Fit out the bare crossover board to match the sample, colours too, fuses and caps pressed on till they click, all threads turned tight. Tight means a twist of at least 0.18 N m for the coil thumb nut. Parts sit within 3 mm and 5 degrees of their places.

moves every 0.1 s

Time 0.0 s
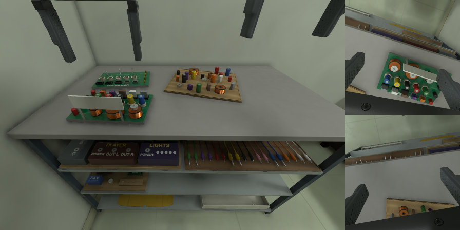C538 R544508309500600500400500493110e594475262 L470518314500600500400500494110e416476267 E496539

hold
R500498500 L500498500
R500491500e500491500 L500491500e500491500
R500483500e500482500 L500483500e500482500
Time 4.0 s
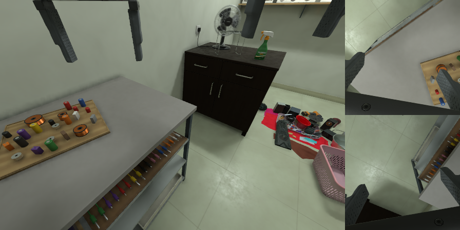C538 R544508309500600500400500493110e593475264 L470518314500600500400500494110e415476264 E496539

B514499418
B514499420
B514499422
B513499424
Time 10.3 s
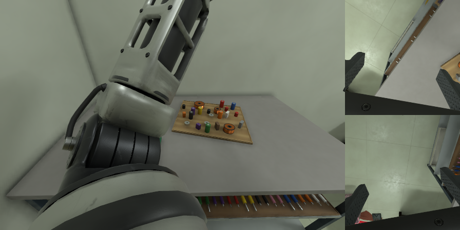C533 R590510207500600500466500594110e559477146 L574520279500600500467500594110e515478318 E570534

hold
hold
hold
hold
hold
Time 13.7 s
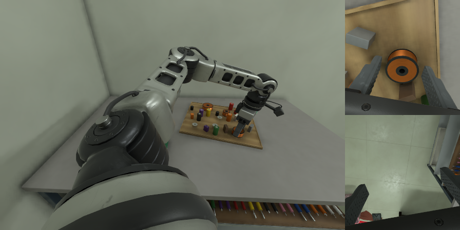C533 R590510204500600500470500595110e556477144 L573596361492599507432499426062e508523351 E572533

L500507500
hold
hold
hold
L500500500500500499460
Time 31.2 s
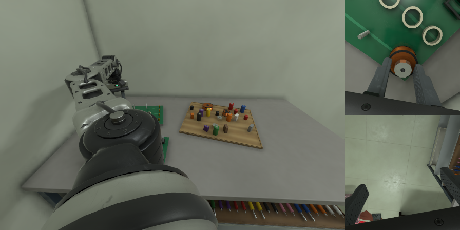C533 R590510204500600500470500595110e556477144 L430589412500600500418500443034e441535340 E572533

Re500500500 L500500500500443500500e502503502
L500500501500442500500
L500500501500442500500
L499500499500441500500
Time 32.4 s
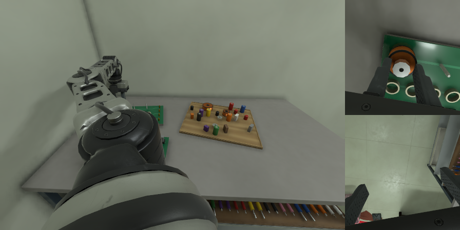C533 R590510204500600500470500595110e556477144 L430589412500600500599500510034e441536340 E572533

L500500500500442499500
L500500500500441500500
L500500500500441500500e500503499
L500500500500442500500
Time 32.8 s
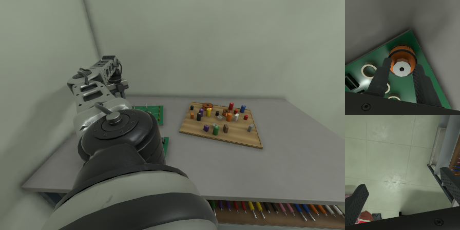C533 R590510204500600500470500595110e556477144 L430589412500600500564500577034e442537341 E572533

L500500500500442500500
L500500500500442500500
L500500500500441500500e500503498
L500500500500441500500
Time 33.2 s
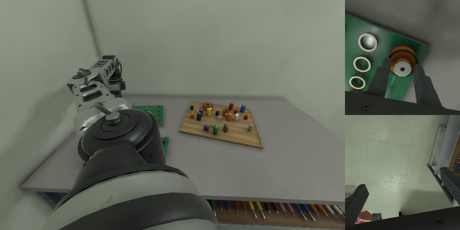C533 R590509204500600500470500595110e556477144 L430588412500600500470500596034e442536340 E572533

L500500500500442500500
L500500500500442500500
L500500500500442500500e501503499
L500500500500446500466
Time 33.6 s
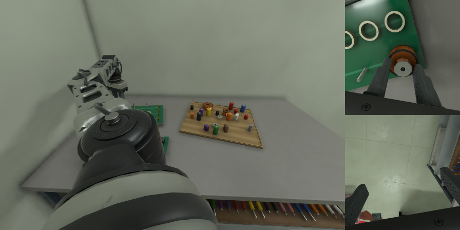C533 R589509204500600500470500595110e556477144 L430588412500600500408500539034e442537341 E572533

L500500500500466500500
L500500499500487500500
hold
hold
hold
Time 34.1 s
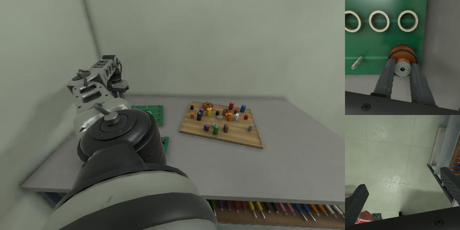C533 R590509204500600500470500595110e556477144 L430588412500600500402500519023e442537340 E572533

L501500499500525500500
L501500499500550500500
L501500500499559500500
L501500500499560500500e503500501
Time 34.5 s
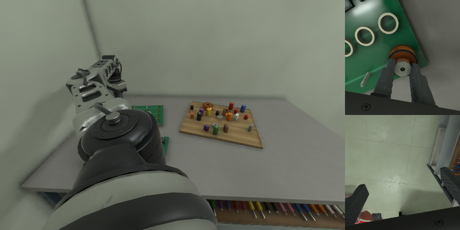C533 R590509204500600500470500595110e556477144 L430589412500600500428500569023e441536340 E572533

L501500500500559500500
L500500500500559500500
L500500500500559500500
L500500500500558500500e500501500
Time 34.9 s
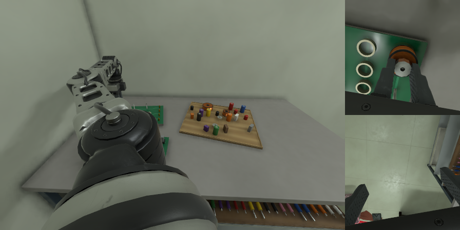C533 R590510204500600500470500595110e556477144 L430589412500600500509500600023e441537340 E572533

L500500500500558500500
L500500500500559500500
L500500501500559500500
L501500501500558501500
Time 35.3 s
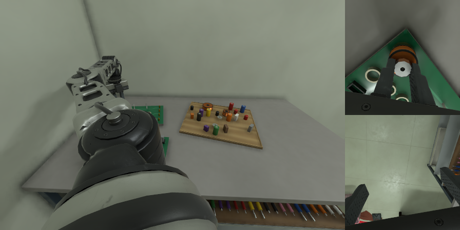C533 R590510204500600500470500595110e556477144 L430589412501600500582500557023e441536340 E572533

L501500501500558501500e500500499
L501500501500559500500
L501500501500559500500
L501500501500559500500
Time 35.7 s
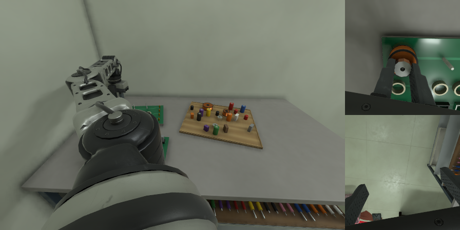C533 R590510204500600500470500595110e556477144 L430589412500600500599500483023e441536340 E572533

L501500501500559500500e501501500
L501500501500558500500
L502500501500558500500
L502500501500559500500
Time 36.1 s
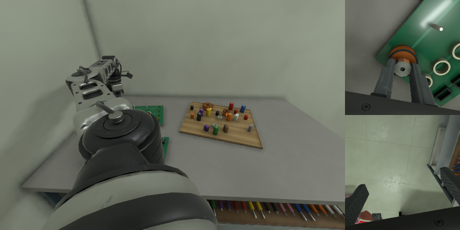C533 R590510204500600500470500595110e556477144 L430589412500600500550500414023e441535340 E572533

L502500501500559500500e502502501
L502500500500559500500
L502500500500559500500
L502500500499558500500
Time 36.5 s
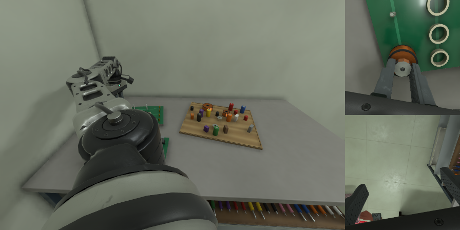C533 R590510204500600500470500595110e557477143 L430590412500600500455500411023e441536340 E572533

L502500500499558500500
L502500500500555500511e500503501
L502500500500535500500
hold
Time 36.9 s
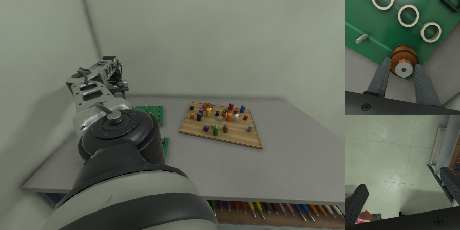C533 R590510204500600500470500595110e556477143 L431590412500600501407501464034e441536340 E572533

L499500499
L499500499499496500500
L500500500499476500500
L500500500500454500500
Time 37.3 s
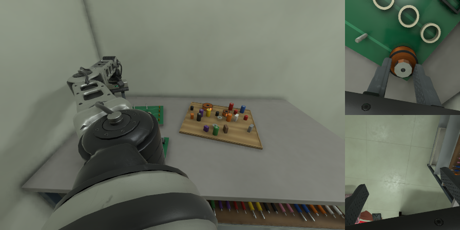C533 R590510204500600500470500595110e556477143 L431590412500600500413500451034e442536341 E572533

L500500500501443500500
L500500500500441500500
L500500500500441500500e501502501
L500500500500442500500
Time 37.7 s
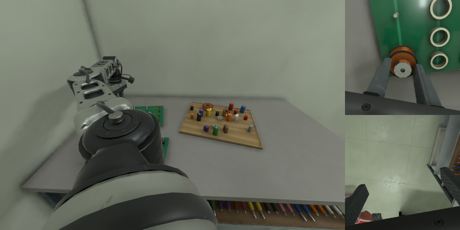C533 R590510204500600500470500595110e556477143 L431590412500600500481500402034e442536341 E572533

L500500500501442500500
L500500500500442500500
L500500500500441500500e501503499
L500500500500441500500
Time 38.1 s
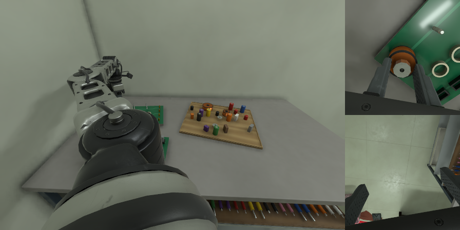C533 R590510204500600500470500595110e556477144 L430589412500600500563500423034e442536341 E572533

L500500500501442500500
L500500500501442500500
L500500500500442500500
L500500500500442500500e501503500
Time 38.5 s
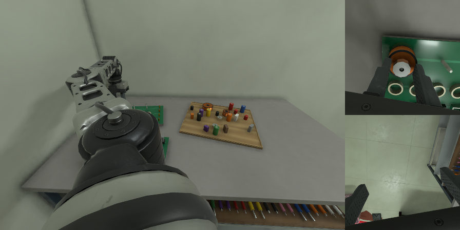C533 R590510204500600500470500595110e556477144 L430589412500600500600500499034e441536340 E572533

L500500500500441500500
L499500500500441499500
L500500500500442500500
L500500500500442500500
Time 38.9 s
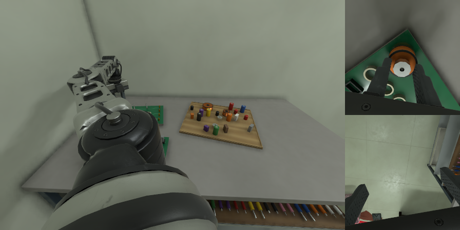C533 R590510204500600500470500595110e556477144 L430589412500600500564500577034e442536340 E572533

L500500500500441500500e500504498
L500500500500441500500
L500500500500442500500
L500500500500442500500
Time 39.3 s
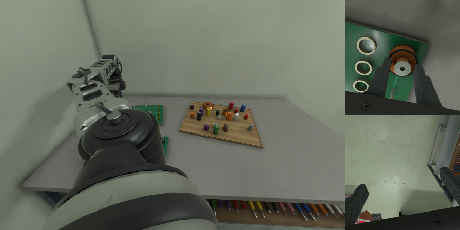C533 R590509204500600500470500595110e556477144 L430588412500600500482500598034e442536340 E572533

L500500500500442500500
L500500500500442500500e501504499
L500500500500441500500
L500500500500445500466
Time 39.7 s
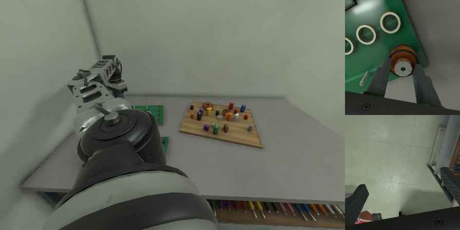C533 R590509204500600500470500595110e556477144 L430589412500600500412500548034e442537341 E572533

L500500500500466500500
hold
L501500500500498500500
hold
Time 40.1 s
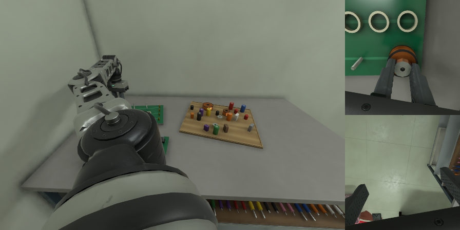C533 R590509204500600500470500595110e556477144 L430589412500600500402500519023e442537341 E572533

hold
L501500500500525500500
L501501500500550500500
L501501500500559500500e499501498
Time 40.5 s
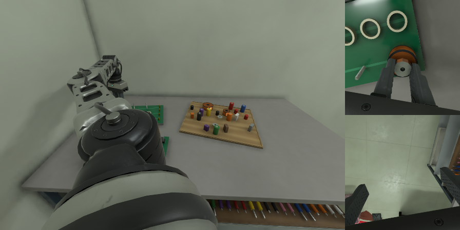C533 R590509204500600500470500595110e556477144 L430589412500600500415500552023e442537341 E572533

L501501500500559500500
L501501500500559500500
L500501500500559500500
L500501500500560500500e500501501
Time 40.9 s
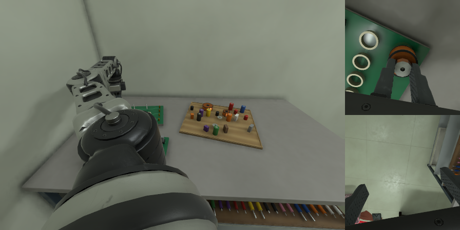C533 R590510204500600500470500595110e556477144 L430589412500600501485499599023e441537340 E572533

L500501500500560500500
L501501500500559500500
L501501500500558501500
L501501501500558501500e501501502
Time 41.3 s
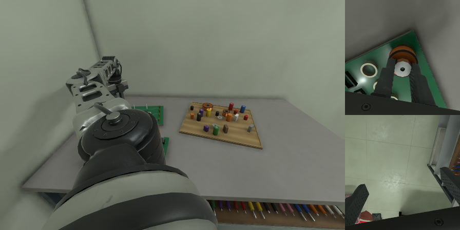C533 R590510204500600500470500595110e556477144 L430590412500600501568499574023e441537340 E572533

L501501501499559500500
L501501501500559500500
L501501501500558500500
L501501501500558500500
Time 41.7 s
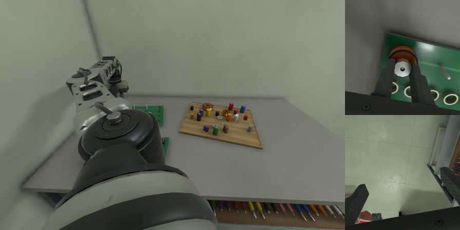C533 R590510204500600500470500595110e556477144 L430590412500600500600500495023e441536340 E572533

L501501501500559500500e501502501
L501501501500559500500
L501501501500558500500
L501501501500558500500
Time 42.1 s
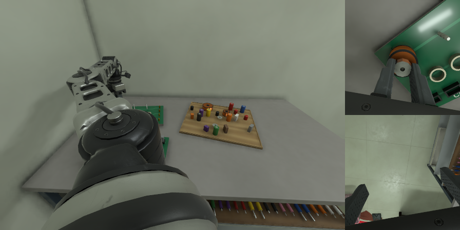C533 R590510204500600500470500595110e556477144 L430590412500600500560500420023e441536340 E572533

L502501501500559500500
L502501501500559500500e501502501
L502501500500559500500
L502501500500559500500
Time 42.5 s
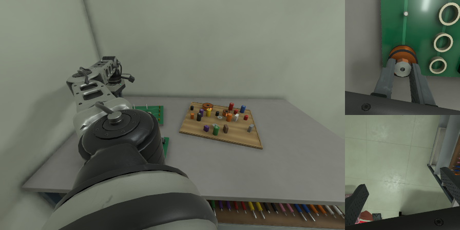C533 R590510204500600500470500595110e556477144 L430590412500600500476500403023e441536340 E572533

L502501500499558500500
L502501500499558500500
L501501500499555500500e502502500
L501501500499535500500
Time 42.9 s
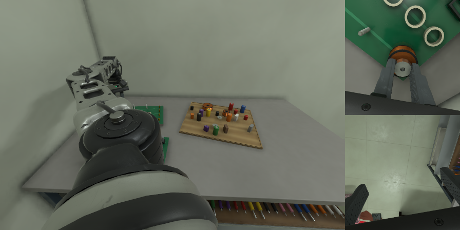C533 R590510204500600500470500595110e556477144 L430590412500600500416500446023e441536340 E572533

hold
L501501500500502500500
hold
hold
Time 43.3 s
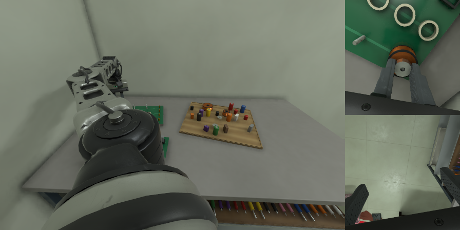C533 R590510204500600500470500595110e556477144 L430590412500600500406500465023e441536340 E572533

L500500500500500500500
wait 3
L500500500500500500511
hold
hold
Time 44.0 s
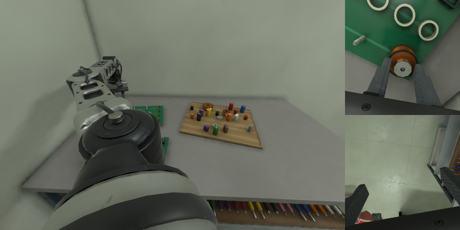C533 R590510204500600500470500595110e556477144 L430590412500600500406500466034e441536340 E572533

hold
L500500500500498500500
L501500500500480500500
L501501500500458500500
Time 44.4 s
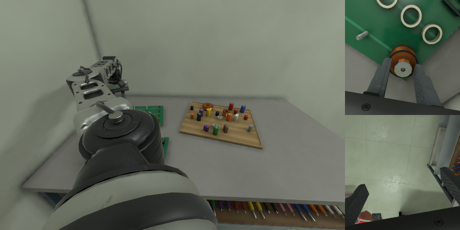C533 R590510204500600500470500595110e556477144 L430590412500600500415500447034e441536340 E572533

L501501500500447500500
L500500500500444499500
Re500500500 L500500500500443499500e500503500
L500500500500444500500
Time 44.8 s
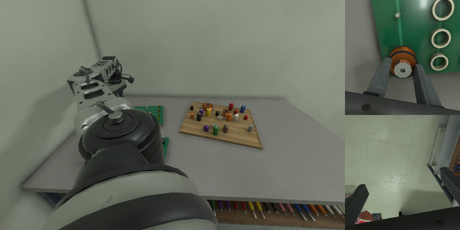C533 R590510204500600500470500595110e556477144 L431590412501600500484500401034e442536341 E572533

L500500500500444500500
L500500500500444500500
L500500500500444500500
L500500500500444500500e499502499
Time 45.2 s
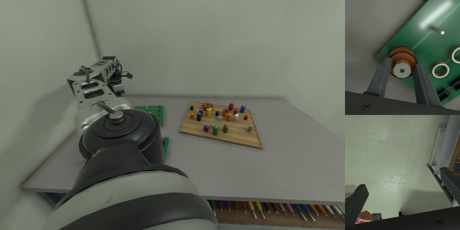C533 R590510204500600500470500595110e556477144 L430590412500600500563500422034e442535341 E572533

Re500500500 L500500500500444500500
L500500500500444500500e500502499
L500500500500444500500
L500500500500444500500
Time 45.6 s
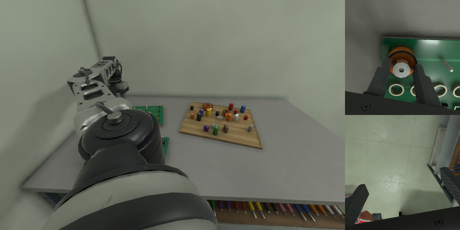C533 R590510204500600500470500595110e556477144 L431590412501600500599499485034e442536341 E572533

L500500500500444500500e500503500
L500500500500444500500
L500500500500444500500
L500500500500444501500
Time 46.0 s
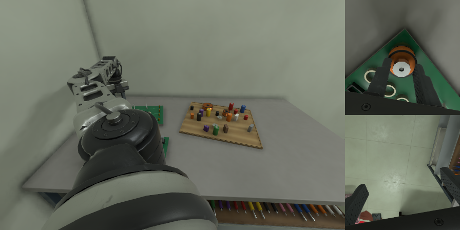C533 R590510204500600500470500595110e556477144 L431590412500600500570500572034e442537340 E572533

L500500500500444500500
L500500500500444500500e501504500
L499500500500444500500
L500500500500444500500
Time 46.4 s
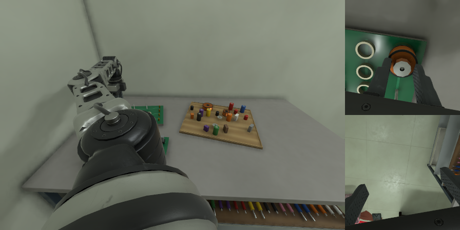C533 R590510204500600500470500595110e556477144 L430590412500600500493500600034e442537340 E572533

L500500500500444500500
L501500500500444500500
L500500500500444500500
L500500500500445500500e501504499
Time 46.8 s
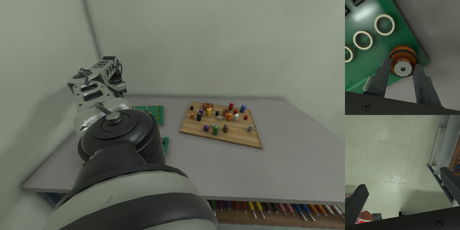C533 R590510204500600500470500595110e556477144 L430590412500600500421500561034e442537341 E572533

L500500499500463500500
L500500500500485500466
hold
hold
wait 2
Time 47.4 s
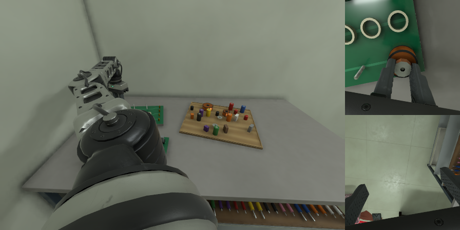C533 R590510204500600500470500595110e556477144 L430590412500600500409500541023e442538341 E572533

hold
L501500500500524500500
L501500500500548500500
L501500500500557500500
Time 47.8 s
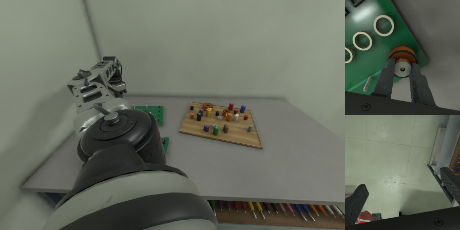C533 R590510204500600500470500595110e556477144 L430590412500600500436500577023e442537340 E572533

L501500500500558500500
L500500500500558500500e500502501
L500500500500558500500
L500500500500557500500
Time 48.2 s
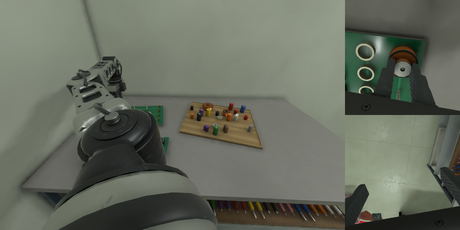C533 R590510204500600500470500595110e556477144 L430590412500600500518499598023e441537340 E572533

L500500500500557500500
L501500501500558500500
L501500501500558501500
L501500501500558501500e501502501
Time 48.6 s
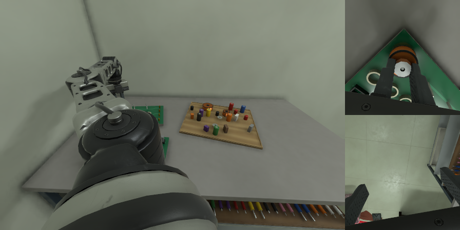C533 R590510204500600500470500595110e556477144 L430590412500600500586500550023e441536340 E572533

L501500501500557500500
L501500501500557500500
L501500501500558500500
L501500501500558500500
